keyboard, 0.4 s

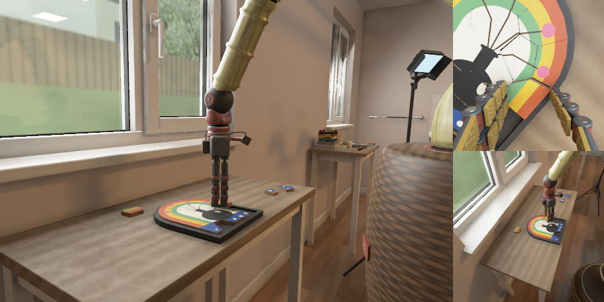R -21 245 857, 0 100 0, -15 0 99, 60. Camera 289, 0 13 99, 100 -2 0

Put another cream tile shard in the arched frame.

> a2 f3 w2 x5
